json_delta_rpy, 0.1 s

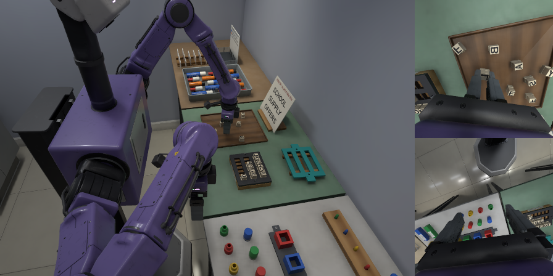R 299 -199 236, 0 0 -100, 0 100 0, 94. L 431 281 52, 0 0 -100, 20 98 0, 17. Base. Camera 307 -588 819, 3 73 -69, 100 -3 1

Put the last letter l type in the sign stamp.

{"left": {"position": {"x": 4.0, "y": -12.1, "z": 4.4}, "rotation": {"roll": 0.0, "pitch": 0.0, "yaw": 7.5}, "grip": 0.12}}
